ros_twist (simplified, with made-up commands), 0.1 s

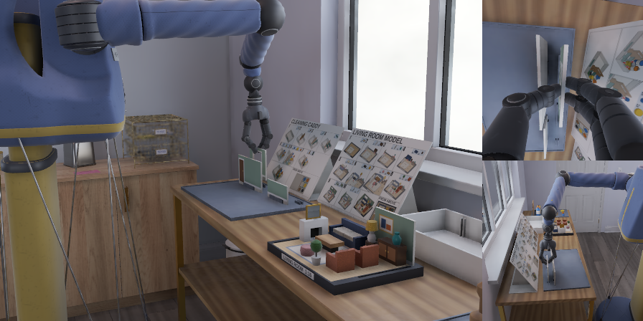R 694 267 165, 5 2 -100, 98 21 6, 0, tips 0 -12 176, 15 11 178, -15 11 178. Base. Camera 196 -1858 508, 19 96 -18, 98 -20 -2

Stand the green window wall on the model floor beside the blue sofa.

twist: {linear: {x: 0.030, y: -0.181, z: 0.170}, angular: {x: -0.07, y: 0.05, z: 0.00}}
gripper: {position: 0.000}
thumb: {thumb_x: 0.000, thumb_y: 0.000, thumb_z: 0.000}
index: {index_x: 0.000, index_y: 0.000, index_z: 0.000}
middle: {middle_x: 0.000, middle_y: 0.000, middle_z: 0.000}
cmd_vel: {linear: {x: 0.000, y: 0.000}, angular: {z: 0.00}}
